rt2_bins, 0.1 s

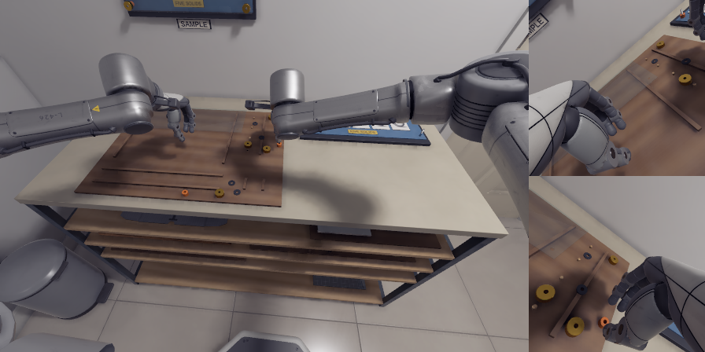R 718 28 60, 0 0 -100, 100 1 0, 26, tips 15 30 134, 26 72 135, 7 71 135, -11 43 71. L 641 296 103, 0 0 -100, -100 10 0, 26, tips 15 -30 134, 26 -71 135, 7 -72 135, -11 -43 71. Base. Camera 134 10 514, 66 7 -75, 11 -99 0

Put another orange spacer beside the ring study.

0 128 128 128 128 128 128 192 128 128 128 128 128 128 128 128 128 128 128 128 128 128 128 128 128 128 191 128 128 128 128 128 128 128 128 128 128 128 128 128 128 128
